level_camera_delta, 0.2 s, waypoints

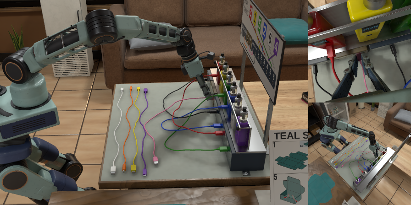R 199 787 1348, 41 91 0, 1 0 -100, 14. Base. Camera 1623, -1 52 85, 100 3 0

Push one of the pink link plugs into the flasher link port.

R499500500499500499515 B500500500
